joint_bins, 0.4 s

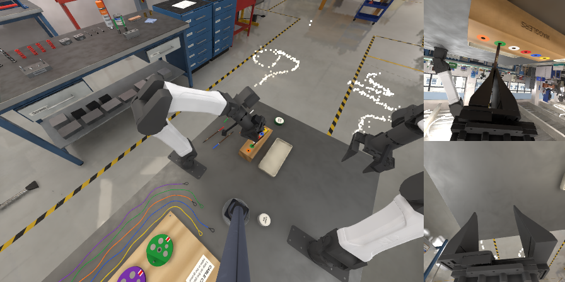R joints -1 26 74 82 88 2, 398 -295 115, -3 4 -100, 4 100 4, 75. L joints 29 -16 135 20 52 -36, 293 77 101, 16 -79 -59, 98 19 2, 5. Camera -103 40 632, 45 31 -84, 57 -82 0

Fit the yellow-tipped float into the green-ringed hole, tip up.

128 128 128 128 128 128 255 125 127 133 122 125 128 0
